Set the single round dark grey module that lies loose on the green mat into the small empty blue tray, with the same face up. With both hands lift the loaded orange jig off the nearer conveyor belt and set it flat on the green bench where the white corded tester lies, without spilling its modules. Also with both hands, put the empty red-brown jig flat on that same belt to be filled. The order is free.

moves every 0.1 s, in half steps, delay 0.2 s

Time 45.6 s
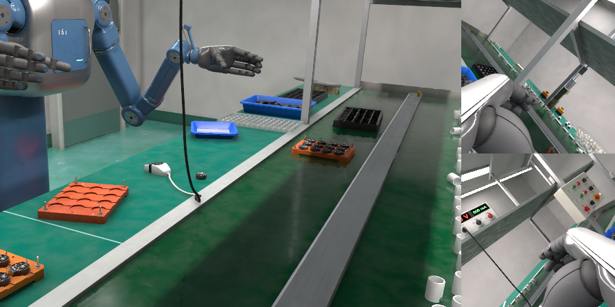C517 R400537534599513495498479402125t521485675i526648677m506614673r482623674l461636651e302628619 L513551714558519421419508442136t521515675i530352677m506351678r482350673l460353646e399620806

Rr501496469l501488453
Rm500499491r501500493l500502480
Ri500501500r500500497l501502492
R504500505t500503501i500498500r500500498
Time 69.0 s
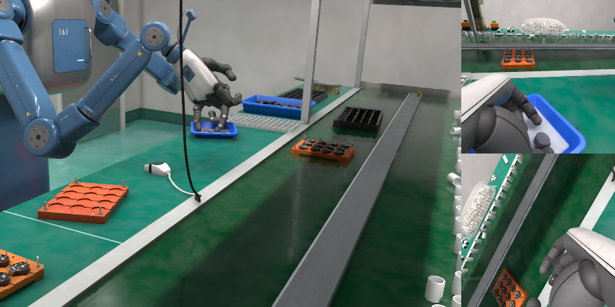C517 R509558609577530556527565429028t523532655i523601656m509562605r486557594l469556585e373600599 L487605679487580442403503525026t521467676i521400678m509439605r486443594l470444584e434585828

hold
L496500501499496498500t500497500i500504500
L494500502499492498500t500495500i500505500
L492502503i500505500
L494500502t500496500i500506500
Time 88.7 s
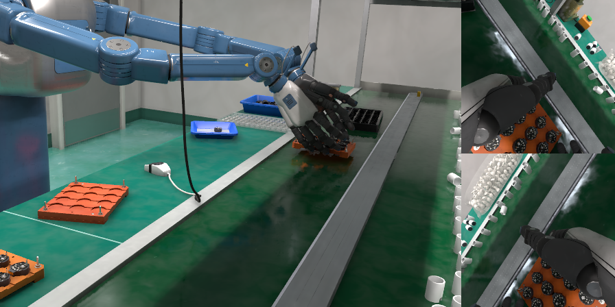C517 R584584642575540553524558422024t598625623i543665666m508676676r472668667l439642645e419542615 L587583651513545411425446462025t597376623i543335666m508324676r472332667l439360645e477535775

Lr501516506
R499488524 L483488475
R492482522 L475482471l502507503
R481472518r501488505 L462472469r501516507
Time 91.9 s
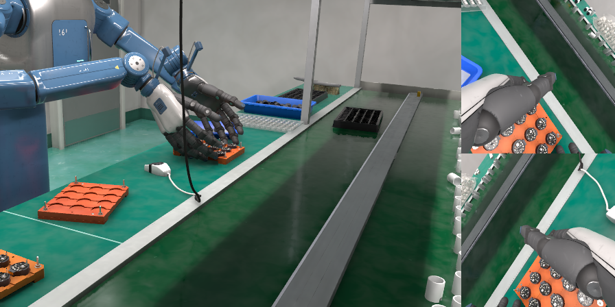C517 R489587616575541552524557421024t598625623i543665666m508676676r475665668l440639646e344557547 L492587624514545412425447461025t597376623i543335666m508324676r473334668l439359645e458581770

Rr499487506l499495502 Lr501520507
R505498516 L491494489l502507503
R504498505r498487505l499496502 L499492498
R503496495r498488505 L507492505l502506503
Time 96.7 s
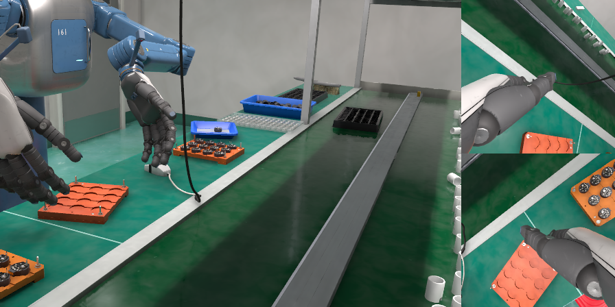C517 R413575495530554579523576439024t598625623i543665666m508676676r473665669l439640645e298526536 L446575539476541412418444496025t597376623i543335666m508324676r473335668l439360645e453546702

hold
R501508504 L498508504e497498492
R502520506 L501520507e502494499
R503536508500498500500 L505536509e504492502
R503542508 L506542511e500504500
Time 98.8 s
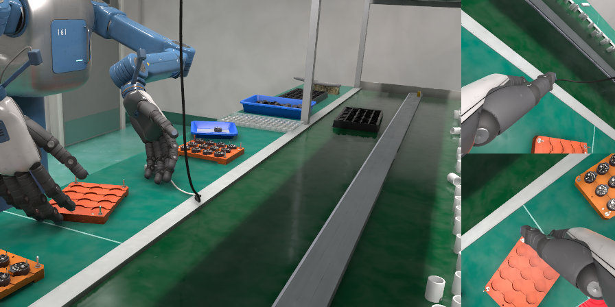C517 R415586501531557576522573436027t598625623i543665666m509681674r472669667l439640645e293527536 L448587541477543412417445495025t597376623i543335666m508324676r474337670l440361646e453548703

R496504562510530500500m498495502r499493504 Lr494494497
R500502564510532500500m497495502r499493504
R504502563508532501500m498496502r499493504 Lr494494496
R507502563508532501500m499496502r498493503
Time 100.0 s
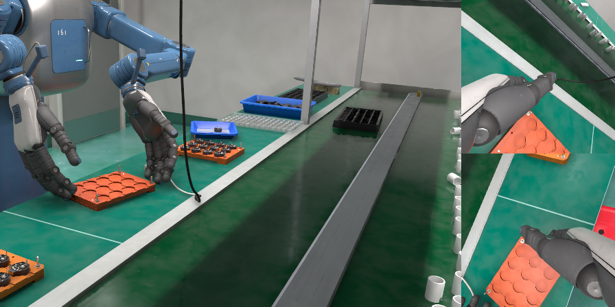C517 R419586528570556544482574435023t598625623i543665666m507674677r473665669l439640645e272517541 L447587541477542412417445496025t597376623i543335666m508324676r473335668l439360645e453548703

R501500507r499497501 Lr494493497
R508500484
R535500457 Ll497497499
R545500454m500503498r500500501
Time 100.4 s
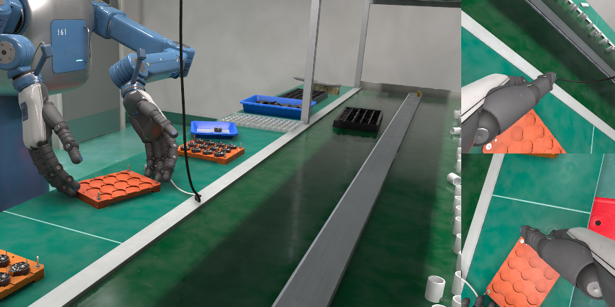C517 R421586531573556539477574437023t598625623i543665666m508675677r473664669l439640645e273517541 L448587541477542412417445496025t597376623i543335666m508324676r473335668l439360645e453548703

R530500474r501502499
Rm501505498r501503499 L501510504r494492496
R500498500m501506498r501504498
Rm501507497r500504498 L501510504
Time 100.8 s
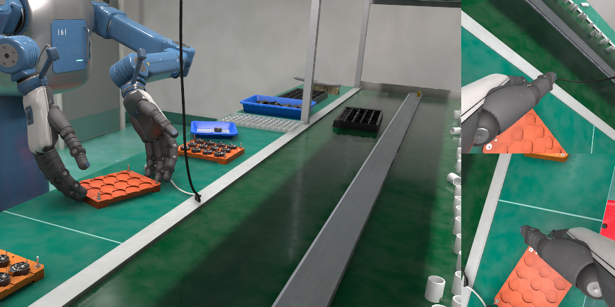C517 R427586524573555541477576439022t598625623i543665666m507672677r472662670l439640645e279522539 L448586541477542412417445495025t597376623i543335666m508324676r473336669l439360646e453547703

R500500500m501507497 L501510504498498504500r494492495
R500502500499494498500 L491506502498492504500
R501502502499488498500m502507497 L480502501498488504500
R509504508 L471502492500490503500
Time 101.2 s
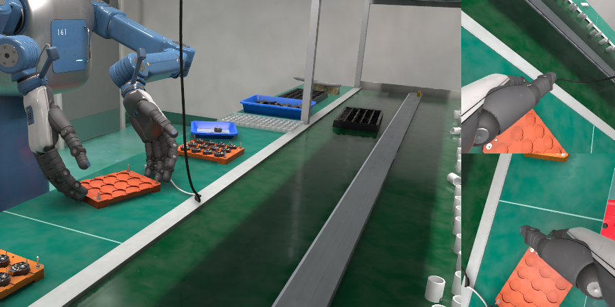C517 R427586524573555540477576439023t598625623i543665666m507674677r473664669l439640645e279522539 L447586541477542412417445496025t597376623i543335666m508324676r473335669l439359646e453548703

R518504519m503508496r500503499 L470504485l497500499e478502472
R524504527r501502499 L473504478r494500500l498502500e476500470
R525504529 L474506477498498507500r494504502l500502500e476506473
R520506522 L479506483r494508504l502503501
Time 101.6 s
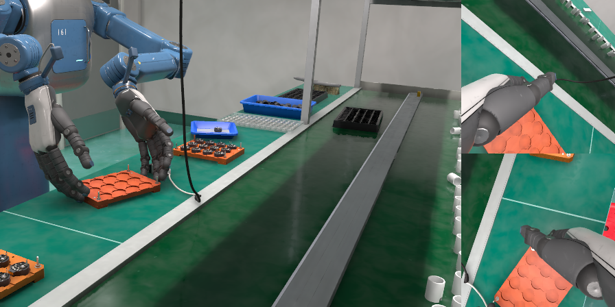C517 R428586525571556543479575437024t598625623i543665666m508677676r473667667l439640645e281523539 L444586539482543411416446491025t597376623i543335666m508324676r473325663l437357644e451548700

R515504516m501499501r500495503 L484504490r494510505l502506503
R511500511m501497503r501492504 L485498491m500501500r494511505l502508504
R510494513m501495503r501491505 L487492493r495512506l503509505
R510486513m501494504r501489505 L484482492m500501500r495512506l503509505
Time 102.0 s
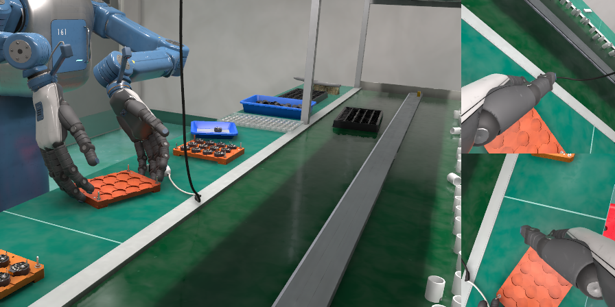C517 R430586528570559541477573435027t598625623i543665666m508683672r473673664l439640645e283524538 L443586537484545412416448488025t597376623i543335666m508323676r472326664l437354642e449546696

R508478514m501492504r501487506 L484474492r497514506l504510505
R507470515m501489505r501485507 L482468494r499514506l504510505
R508470517m501487506r501483508 L482468494r501515506l504510505
R511478517m501486506r501481509 L482476494r501515507l504510505
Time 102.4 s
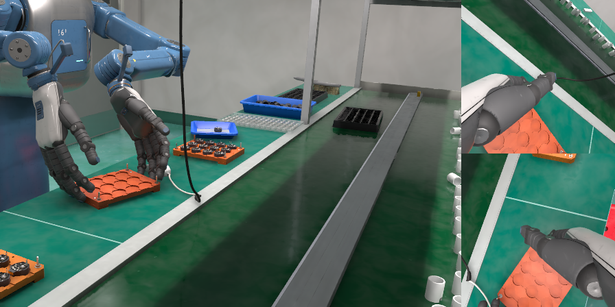C517 R430585527570558542477573435028t598625623i543665666m508685672r473674664l439640645e283524538 L443585537484545412416447488024t597376623i543335666m508324676r469328665l437356643e449546697

Rm500485507r501480509 Lr502516507l504510505
Rm500484507r501479509 Lr502516507
R512494519m500484507r501479509 Lr502517507l504510504
R511494520508498491500m501484507r502478509
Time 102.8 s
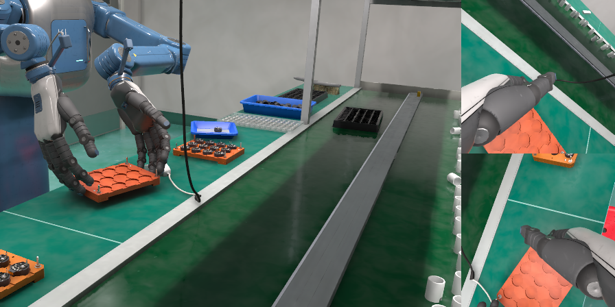C517 R430581527570559542478573435027t598625623i543665666m508682673r473672665l439640645e282523538 L443581538484545412416447488024t597376623i543335666m508324676r470331667l438359645e450544697

Rm501483507r502478508 Lr501518507
R513494520r502478508 Ll503510504
Rm500483506 Lr501518506
Rm500484506r502479508
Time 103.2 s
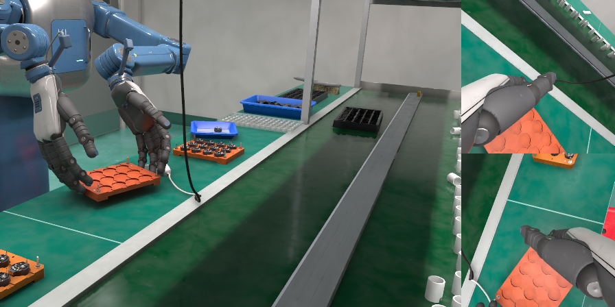C517 R430581527569559542478572434025t598625623i543665666m508679675r472668667l439640645e282523538 L444582538484546413416447488024t597376623i543335666m508324676r472332667l439359645e450544697

Lr502518506
Lr501518507
R516488523 L479484489r501518507e492508493
R520474528m500485506 L481470492e496500495
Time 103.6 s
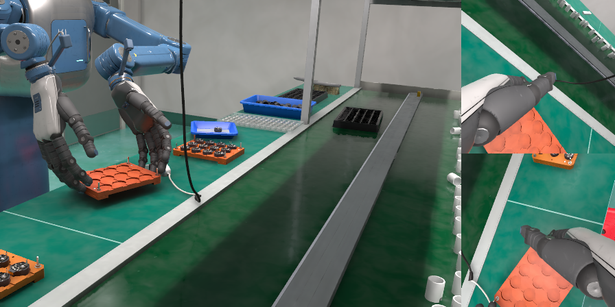C517 R430581526569560541477572434024t598625623i543665666m508676676r472666668l439640645e282523538 L444582538484546413416448488024t597376623i543335666m508324676r473333667l439360645e450544697

R527456537 L487452503r501519507e505492503
R535440551r503480507 L496438518
R551442574 L514438540
R568458599510496490500m501486506e555516489 L530454563r501520507e542506563
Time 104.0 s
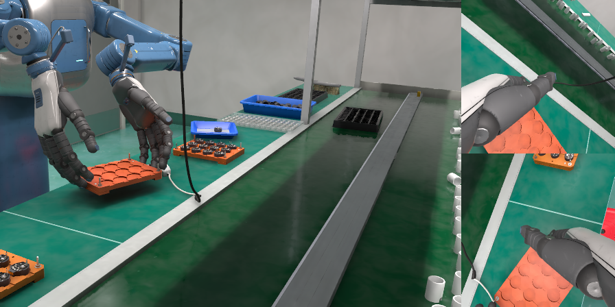C517 R430578527569560541477572434024t598625623i543665666m508676676r472666668l439640645e283523538 L445578539484546413416448487024t597376623i543335666m508324676r473333667l439360645e452541698

R581476615510494490500 L542474579490500510500e547516582
R586486618511492489500m500486506 L546486584487498510500r501520508e545522589
R583494618511490489500 L544492585487496510500e539524589
R582496616511488489500 L541494585489494509500e534526588
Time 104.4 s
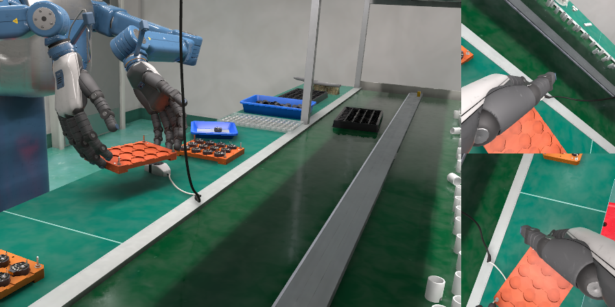C517 R440569541569560541478571434024t598625623i543665666m508675676r473665668l439640645e293525536 L454570553486546413416448486024t597376623i543335666m508324676r473334668l440360646e461538711

R581496619510488490500 L541492585490494510500l502509503e528526587
R583494618511488489500 L543494586490494510500r501521507
R584494620511488489500 L544494585487492510500e510564587
R583496618511486489500m500486506 L546494584487492510500e493602582
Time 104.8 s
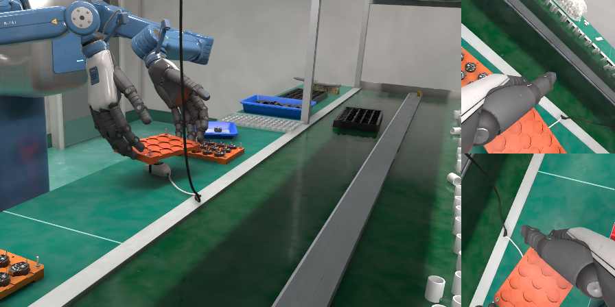C517 R454569560566560545481572433024t598625623i543665666m508676676r473665668l439640645e310530535 L467569573491546412417448482024t597376623i543335666m508324676r473334668l440360646e469539730

R586494615510486490500 L550496580489492509500l501507503e481616573
R591492612511488489500 L557496575488492507500e486586572
R597496604513488490500 L565498569486490508500e494548573
R606496595513488490500 L571496558486490508500r502521508l502506503e499524567
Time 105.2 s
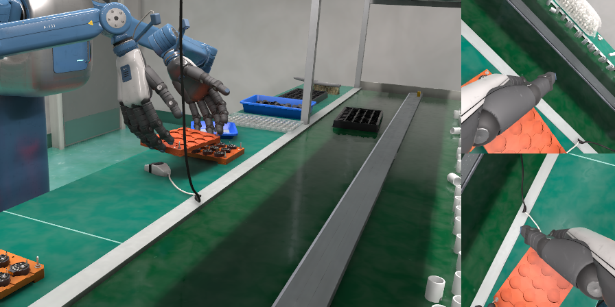C517 R468569579562560550487572431024t598625623i543665666m508676676r473665668l439640645e329534538 L480569593496547412418448476024t597376623i543335666m508324676r473334668l440361646e471551747

R614494580511488489500 L582496545486492508500e498516552
R620496568510488490500 L588496530488492507500r502522508e499510537
R625498552513490490500m500485505r503481507 L594496515488490507500e498506517
R627496538513490490500 L594496500487490506500r502523508l501507503e498506497
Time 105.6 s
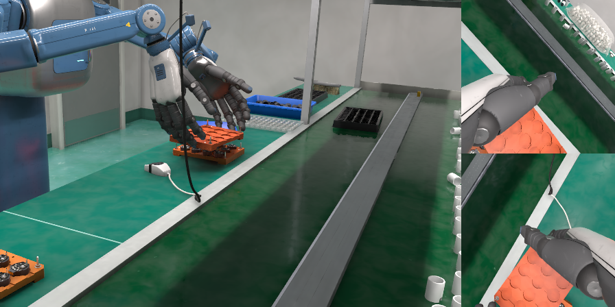C517 R487570594558560555492572431024t598625623i543665666m508676676r473665668l439640645e351536544 L498570608503546411420448470024t597376623i543335666m508324676r472333668l439359645e472555761

R628498524511490489500 L596498486487490506500e498504481
R628496514510492490500 L597498474487492506500r502524508e497504464
R627498509510494490500 L599496467487492506500e497500451
R627496506510496490500 L598496463e497496444
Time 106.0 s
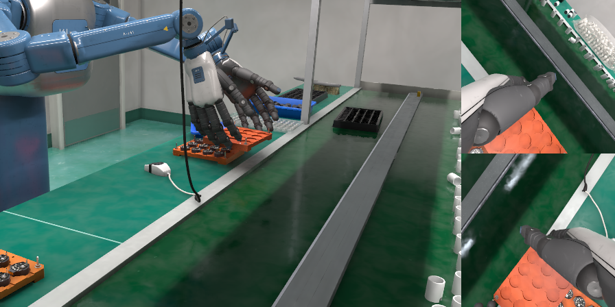C517 R510570597553560560497572431024t598625623i543665666m508676676r473665668l439640645e372536554 L520571612509546412422448465024t597376623i543335666m508324676r472333668l439360645e473552763

R620502507 L594500461487496506500r502524508e494496438
R611512509m500486506r503482507 L585512463e492500435
R598526512 L573526463r502524508e488508436
R580546514 L554544465l502506502e483520440
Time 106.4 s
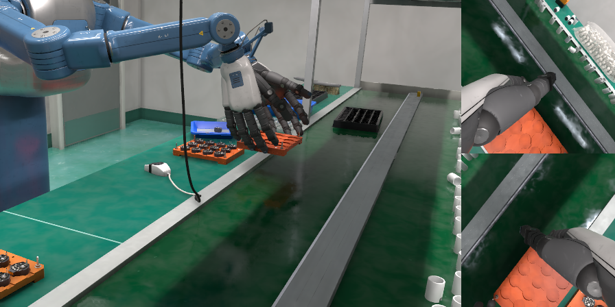C517 R534572593550560563500573431024t598625623i543665666m508676676r473665669l439640645e391532568 L544572609511546412424447462024t597376623i543335666m508324676r472334668l439360646e473549755

R558556515 L531556468r502525508e481530446
R536554520 L509552470e481532459
R520538522r503482506 L496536472
R513522526 L487522474l501504501
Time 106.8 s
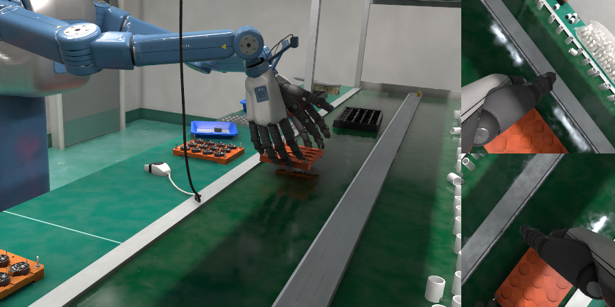C517 R549582591550560563500573431024t598625623i543665666m508676676r473665669l439640645e404532583 L559582607511546412424447463024t597376623i543335666m508324676r473334668l440361646e471549747

R510512525 L483510475r502524508
Rr503483506 L483502475l501503501
R510496528
R510494528r503484506
